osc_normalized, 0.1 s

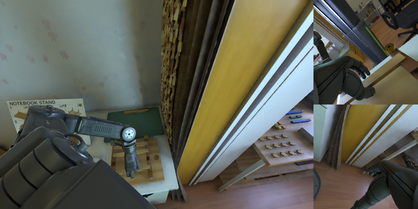R 222 -260 632, -9 -3 -100, 95 29 -10, 81, tips 13 -10 103, 18 89 104, 3 90 105, -11 90 102, -24 88 86. L 214 274 830, -4 -4 -100, 68 73 -5, 28, tips 12 -19 104, 20 -59 105, 5 -59 105, -8 -34 55, -18 -33 50. Base. Head 35 45. Camera 118 48 1494, 58 41 -70, 58 -81 0

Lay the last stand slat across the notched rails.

[0.000, 0.000, 0.000, 0.000, 0.000, 0.000, -1.00, 0.000, 0.000, 0.000, 0.000, 0.000, 0.000, 0.000, 0.000, 0.000, 0.000, 0.000, 0.000, 0.000, 0.000, 0.000, 0.005, 0.004, 0.069, 0.000, 0.000, 0.000, 0.31, 0.000, 0.000, 0.000, 0.000, 0.000, 0.000, 0.000, 0.000, 0.000, 0.000, 0.000, 0.000, 0.000, 0.000, 0.000, 0.000, 0.000, 0.000, 0.000, 0.000]
